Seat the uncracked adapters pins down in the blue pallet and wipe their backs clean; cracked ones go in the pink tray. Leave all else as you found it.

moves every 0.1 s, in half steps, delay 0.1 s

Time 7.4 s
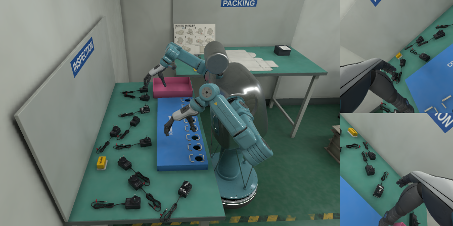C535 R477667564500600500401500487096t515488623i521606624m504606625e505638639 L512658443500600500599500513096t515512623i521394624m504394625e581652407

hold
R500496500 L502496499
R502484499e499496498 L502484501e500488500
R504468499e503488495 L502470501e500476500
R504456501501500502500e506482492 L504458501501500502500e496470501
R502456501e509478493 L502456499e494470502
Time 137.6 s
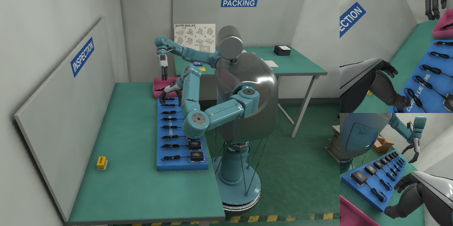C535 R491666589501600499505499400053t515512624i521581625m504580625e533655650 L502666507501600500597499474072t515497625i521410625m504410625e524645432

R500542500e487556499 L500540500e477556508
R500540500e487554499 L500540500e477554508
R502538499e487554499 L502538501e477552508
R502532501e485552498 L502532501e476548511
R502520501e482546497 L502520499e475540513
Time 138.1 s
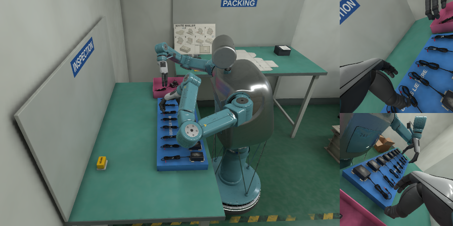C535 R491675589501600499505499400053t515512624i521581625m504580625e530667650 L502675507501600501597500474072t515497625i521410625m504410625e519657433

R502508501501500502500e486528495 L504508499501500502500e485524512
R502500499
hold
L500502500
hold
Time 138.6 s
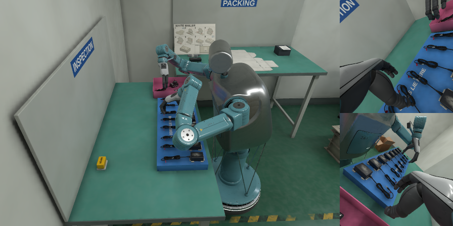C535 R491678589500600499505499400053t515512624i521581625m504580625e528673650 L503678507500600501597501474072t515497625i521410625m504410625e516662435

L495502497t500498500i500503500m500503500
L474502480500498500500t500492500i500506500m500505500e519486470
L447502459500494500500t500491500e535472447
L426502442500492500500t500496500i500506500m500505500e543476438
L413502433500490500500t500497500i500505500m500505500e540494450
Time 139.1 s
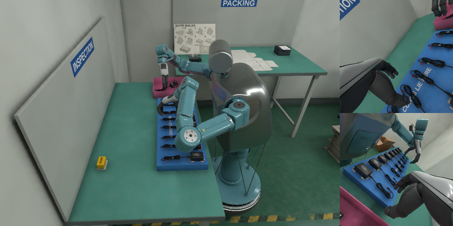C535 R491678589500600499505499400053t515512624i521581625m504580625e528673650 L497678503500600500597500476062t515492625i521414625m504414625e520659429

R500500500 L408502428500490500500t500498500i500503500m500501500
L408502428500490500500t500488499i500508500m500504500
L408502428500490500500t500501500i500501500m500501500
L408502428501490502500t500491499i500507499m500505499
L408504428499490502500t500504500i500497500m501500500
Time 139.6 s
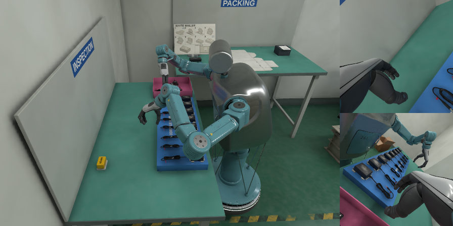C535 R491678589500600499505499400053t515512624i521581625m504580625e528673650 L473678484501600500599499485048t515484624i521422625m504419625e527660420

L408502428498490501500m500499500
L408502430500490500500
L408502430501490502500m500499500
L408502430499490502500
L408502430499490502500
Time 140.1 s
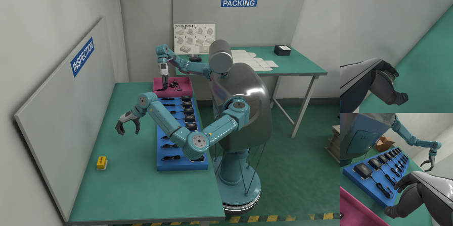C535 R491678589500600499505499400053t515512624i521581625m504580625e528673650 L446679462501600500600499495053t515487624i521419625m504419625e524660424

L407502432499490502500
L409502434499490502500
L420516441501490502500
L429528451501492502500
L449540464498494501500
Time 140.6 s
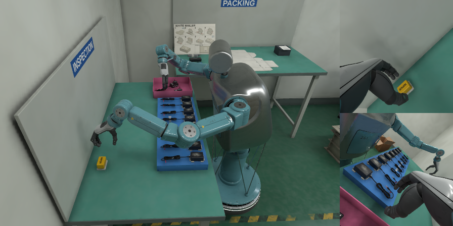C535 R491678589500600499505499400053t515512624i521581625m504580625e528673650 L425681445501600501600499503053t515487624i521419625m504419625e516656434

L473550485
L489544497
L496524501
hold
L499498502
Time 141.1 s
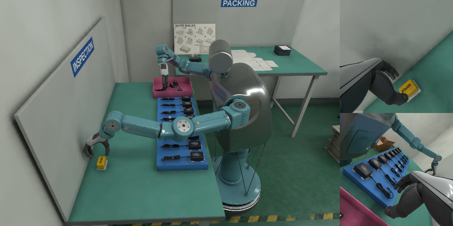C535 R491678589500600499505499400053t515512624i521581625m504580625e528673650 L418691440501600500600499506053t515487624i521419625m504419625e512656442

hold
hold
L502518501
L504538501
L503550497
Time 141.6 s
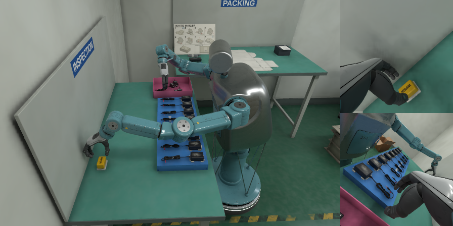C535 R491678589500600499505499400053t515512624i521581625m504580625e528673650 L418692440501600500600499505053t515487624i521419625m504419625e512657442

L500548500
L501542502
L500536500
L499520498
hold
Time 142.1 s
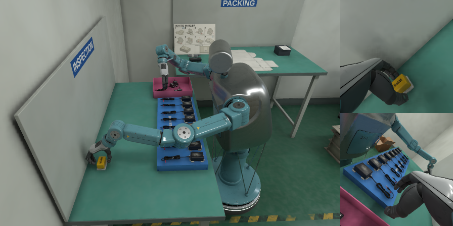C535 R491678589500600499505499400053t515512624i521581625m504580625e528673650 L419704440501600500600499506053t515487624i521419625m504419625e514664440

hold
hold
Lt500497500i500503500m500503500
Lt500491500i500508500m500508500
Lt500488500i500512500m500512500
Lt500489500i500512500m500512500
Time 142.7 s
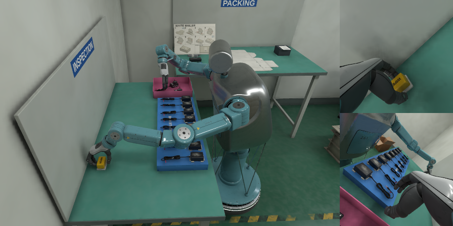C535 R491678589500600499505499400053t515512624i521581625m504580625e528673650 L419704440501600500600499506040t515481624i521426625m504425625e514664440

Lt500490500i500512500m500512500
Lt500496500i500501500m500504500
Lt501491498i500505498m500501499
Lt502480494i500511496m500503497
Lt502473490i499517494m500507496
Lt502475491m500508497
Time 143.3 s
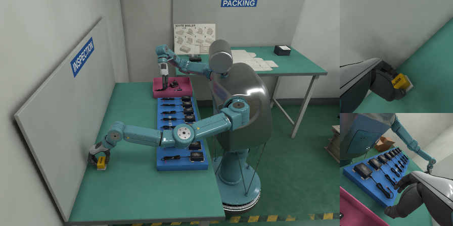C535 R491678589500600499505499400053t515512624i521581625m504580625e528673650 L419704440501600500600499506028t516475624i521432625m504431625e514664440

Lt502474491i499520494m500511497
Lt502476492
hold
L500496500
L500476500
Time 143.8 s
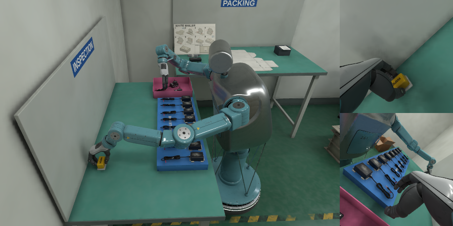C535 R491678589500600499505499400053t515512624i521581625m504580625e528673650 L419705440501600500600499506024t515473624i521434625m504433625e514664440

L500450500
L505424503501502502500
L512408505500504500500e504454491
L532408510500510500500e518462466
L553418519500516500500
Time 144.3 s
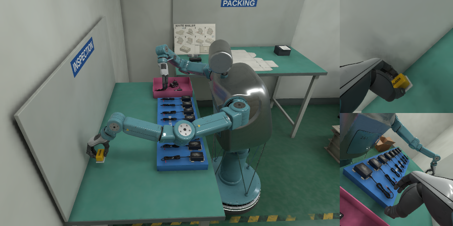C535 R491678589500600499505499400053t515512624i521581625m504580625e528673650 L420690441500600500600500504024t515473624i521434625m504433625e514657439

L573438525500520500500
L585454531499524498500
L590464531501526498500
L585466531501526498500
L571472526501520498500
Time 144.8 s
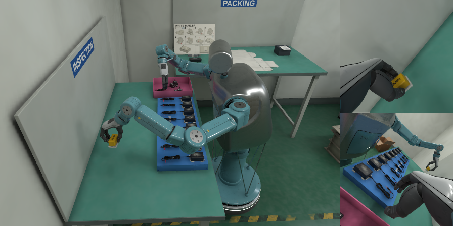C535 R491678589501600499505499400053t515512624i521581625m504580625e528674650 L441673448500600499599500483024t515473624i521434625m504433625e526657422

L553480519502516499500
L528490511
hold
L500500500499500498500
hold
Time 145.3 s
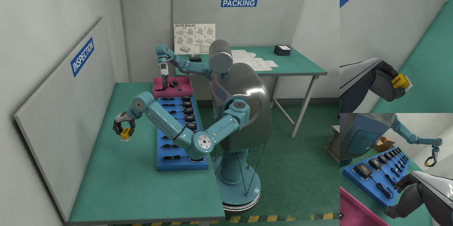C535 R491678589501600499505499400053t515512624i521581625m504580625e528674650 L450669452500600500597500474024t515473624i521434625m504433625e529657418

hold
R500498500 L500498500
R502488499e498494494 L502486501e498498507
R504470499e501482487 L502468501501500502500e496492516
R504454501e502468485 L504452501e496480524
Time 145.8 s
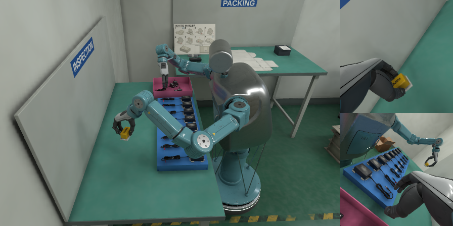C535 R491675589500600499505499400053t515512624i521581625m504580625e528672648 L450665452500600500597500474024t515473624i521434625m504433625e528656420

R502448501e502462483 L504448499e495472528
R500450500e502460483 L500452500e493468529
R498458499e502462485 L496458501e495470528
R498470499e507468488 L496470501e497476526
R496488501e508482490 L496490501499500498500e500490521
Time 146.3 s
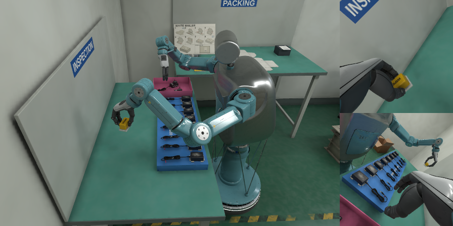C535 R492663589501600499505499400053t515512624i521581625m504580625e528663645 L450654452500600500597500474024t515473624i521434625m504433625e527650426

Le499500513
L498504499
hold
hold
hold
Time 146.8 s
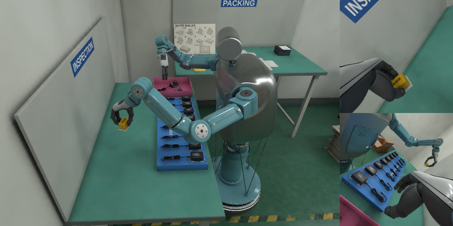C535 R491663589501600499505499400053t515512624i521581625m504580625e529661644 L450654452501600500597499474024t515473624i521434625m504433625e527649429

B492500500
B478500500
B464500500
B457500500
B459500500
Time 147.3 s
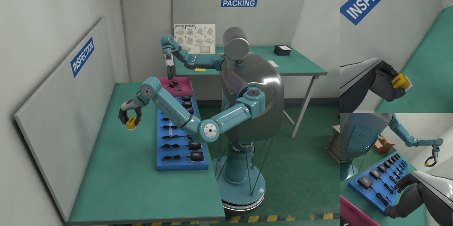C535 R502662589501600499505499400053t515512624i521581625m504580625e538661644 L461653452501600500597499474024t515473624i521434625m504433625e536648430

R498502499 B471500500
B488500500
hold
hold
hold
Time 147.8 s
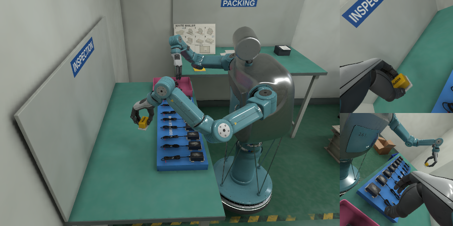C535 R512663590501600499505499400053t515512624i521581625m504580625e550661645 L471654453501600500597499474024t515473624i521434625m504433625e548648430

hold
hold
hold
R500488500 L512492499500508500500
R500476500e495478504 L528488495500518500500
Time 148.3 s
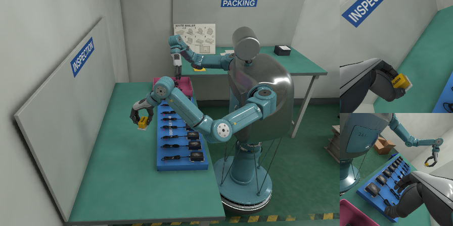C535 R512662590501600499505499400053t515512624i521581625m504580625e550661645 L472653453501600500596499472024t515473624i521434625m504433625e548648430

R500466500e496466509 L551506490500532500500
R500464500e498462509 L571532487500546500500
R500468500e498468507 L583546485500556500500
R500476500e499476504 L589550484500558500500
R501488502 L591552485499560498500
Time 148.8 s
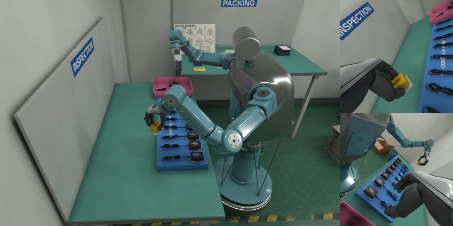C535 R512654590501600499505499400053t515512624i521581625m504580625e549652646 L490661450499600499577500436024t515473624i521434625m504433625e560657419

R500494500 L591550485501560498500
L593552485501560498500
L591552483499560498500
L591552483499560498500e566510467
L589552484501558498500e568500467
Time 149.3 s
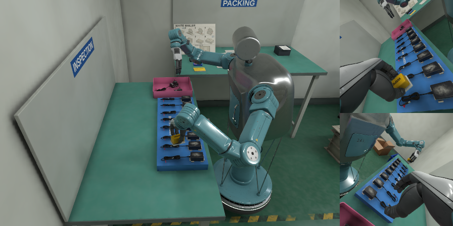C535 R512653590501600499505499400053t515512624i521581625m504580625e549652646 L514674445499600499532499405024t515473624i521434625m504433625e577663410

L573558488501548498500e559500473
L554562491499536498500
L529554494499520498500
L512540497
L502524499
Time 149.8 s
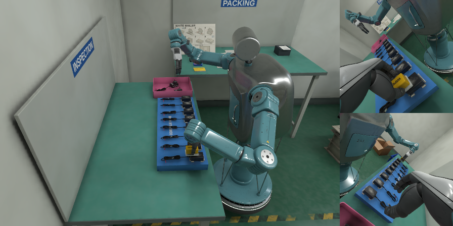C535 R512653590500600499505499400053t515512624i521581625m504580625e549652646 L526687443500600499505499400024t515473624i521434625m504433625e588664406

L498508501500500500500
hold
hold
hold
L525504501
L551506503
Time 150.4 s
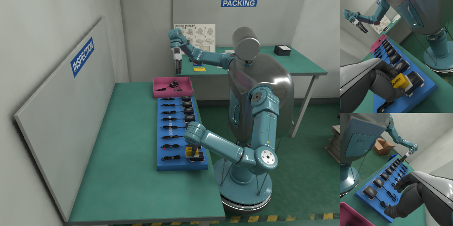C535 R512653590500600499505499400053t515512624i521581625m504580625e549652646 L527689444499600499505499400024t515473624i521434625m504433625e588665406

L565506501
L554506502
L513506501
L468506498
L441506497
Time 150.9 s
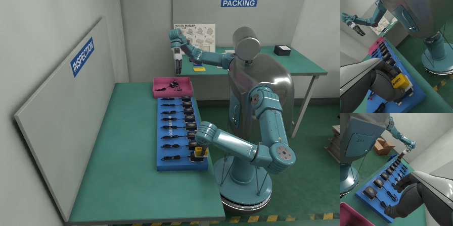C535 R512653590500600499505499400053t515512624i521581625m504580625e549652646 L535689444499600499505499400024t515473624i521434625m504433625e598660402

L444506499
L486506502
L532506502
L558506501
L561502504e570436475
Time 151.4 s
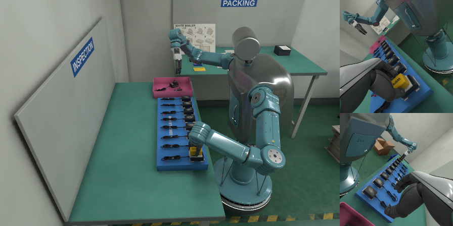C535 R512653590500600499505499400053t515512624i521581625m504580625e549652646 L532689444499600499505499400024t515473624i521434625m504433625e594662403

R500500500 L539488520e536454486
L513474540
L498478567
L496494582
L497514571
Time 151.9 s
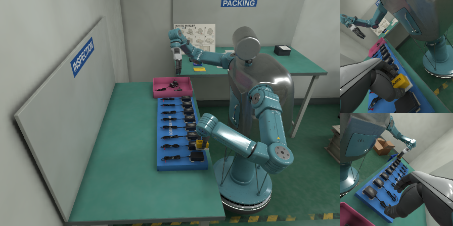C535 R512653590500600499505499400053t515512624i521581625m504580625e549652646 L539686457500600499505499400024t515473624i521434625m504433625e596660402

L494528547
L475524521
L452510505
L439506496
L445506495
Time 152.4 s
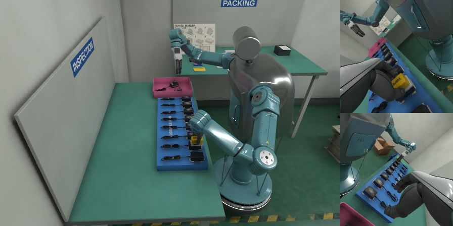C535 R512653590500600499505499400053t515512624i521581625m504580625e549652646 L530689463500600499505499400024t515473624i521434625m504433625e585668408

L487506497
L533506499
L558506501
L556506499
L514506498
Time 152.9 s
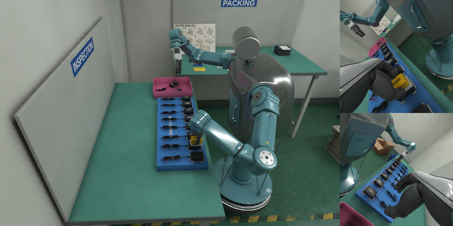C535 R512653590500600499505499400053t515512624i521581625m504580625e549652646 L536689463499600499506499400024t515473624i521434625m504434625e591665405

L468506496
L443506495
L441502497
L461488515
L483474536
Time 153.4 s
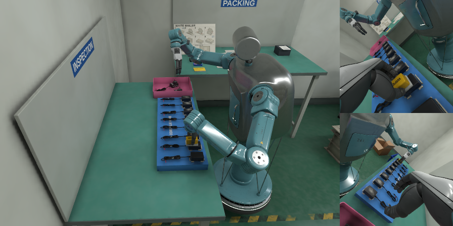C535 R512653590500600499505499400053t515512624i521581625m504580625e549652646 L525688464500600499505499400024t515473624i521434625m504434625e580669411

L495478564
L498494582
L497516571
L503528547
L525522522
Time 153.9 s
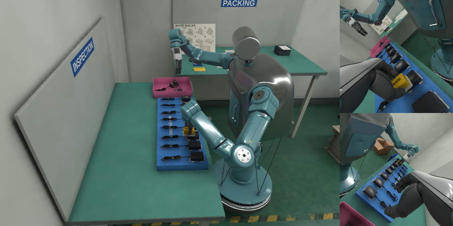C535 R512653590500600499505499400053t515512624i521581625m504580625e549652646 L525689481500600499505499400024t515473624i521434625m504434625e571673418

L548510508
L561506502
L556506501
L514506498
L468506496
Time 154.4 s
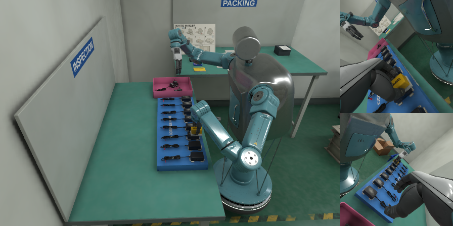C535 R512653590500600499505499400053t515512624i521581625m504580625e549652646 L535689482499600499506499400024t515473624i521434625m504433625e578673414

L443506495
L445506495
L487506497
L533506499
L558506501
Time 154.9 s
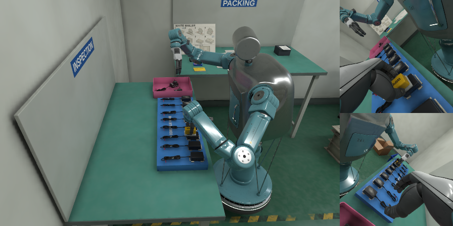C535 R512653590500600499505499400053t515512624i521581625m504580625e549652646 L529689482499600499506499400024t515473624i521434625m504434625e574673416

L559502503
L538488517
L514476538
L500478566
L496494582
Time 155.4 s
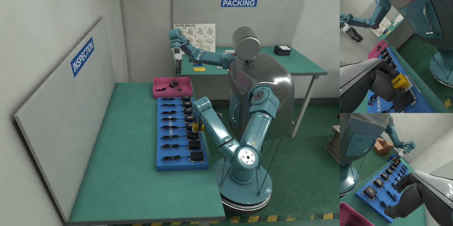C535 R512653590500600499505499400053t515512624i521581625m504580625e549652646 L537686490500600499505499400024t515473624i521434625m504434625e572674418

L496514569
L494528545
L474524520
L452510505
L439506498
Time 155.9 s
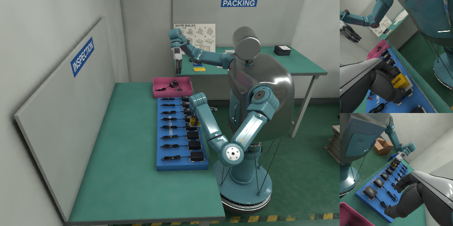C535 R512653590500600499505499400053t515512624i521581625m504580625e549652646 L533689501500600499505499400024t515473624i521434625m504434625e565677425

L443506495
L486506495
L532506497
L558506501
L556506501
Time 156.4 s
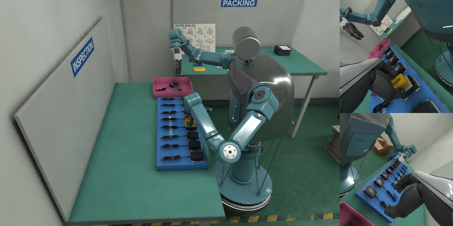C535 R512653590500600499505499400053t515512624i521581625m504580625e549652646 L532689501499600499506499400024t514473624i521435625m504434625e564677426

L514506498
L468506496
L443506495
L440506494
L461506494
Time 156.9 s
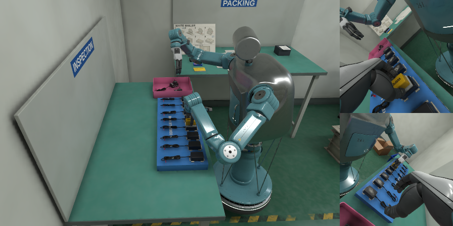C535 R512653590500600499505499400053t515512624i521581625m504580625e549652646 L526689501500600499505499400024t515473624i521434625m504434625e561676428

hold
hold
hold
R500494500 L497500497
R502480499e497492488 L499484498e506480498
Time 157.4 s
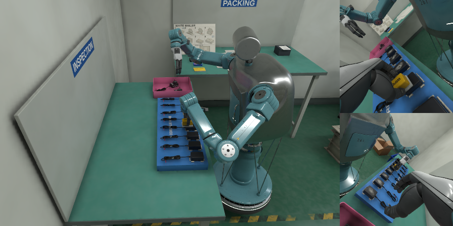C535 R512652590500600499505499400053t515512624i521581625m504580625e549651646 L524689501500600499505499400024t515473624i521434625m504434625e560676429

R502462499501500502500e499480480 L499466498501500502500e510460499
R502454499e500470477 L502454499e511448503
R500462500500500500500e503468481 L502462499e512454505
R496478501e502480485 L498476499e507468504
R496494501e499496488 L498492499499500498500e503488503
